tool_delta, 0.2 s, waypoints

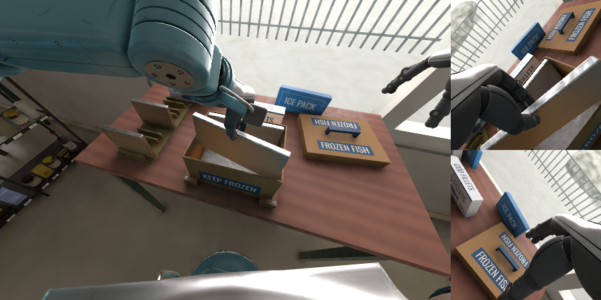R 400 201 277, 0 100 0, -6 0 100, 96, tips 15 -12 123, 21 106 124, 4 106 125. L 25 244 235, 1 100 -2, -52 -2 -86, 11, tips 15 -32 124, 22 -58 125, 4 -59 125. Base. Head -4 53. Camera 459, 0 80 60, 100 0 0

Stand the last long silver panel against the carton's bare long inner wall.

R500500500 L504515530500500485489t501488497i499509497m500503499 E500499
